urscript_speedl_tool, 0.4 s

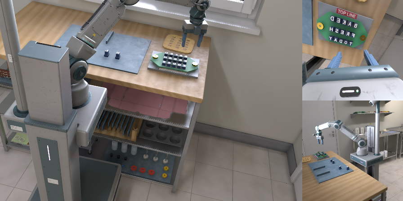R 291 793 1380, 0 100 0, 98 0 19, 70. Base. Camera 971, 7 65 76, 99 -11 0

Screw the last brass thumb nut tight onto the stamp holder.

halt
